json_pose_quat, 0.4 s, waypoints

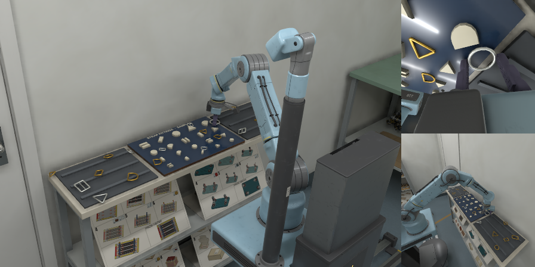R 631 -196 867, 4 5 -100, 66 -75 -1, 47. Base. Camera -662 1002 1847, 65 -56 -51, -64 -77 3
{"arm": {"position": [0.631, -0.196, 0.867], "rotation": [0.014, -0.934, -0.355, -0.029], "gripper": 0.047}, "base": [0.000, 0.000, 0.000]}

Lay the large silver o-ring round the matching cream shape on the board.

{"arm": {"position": [0.633, -0.180, 0.896], "rotation": [0.013, -0.934, -0.355, -0.032], "gripper": 0.037}}
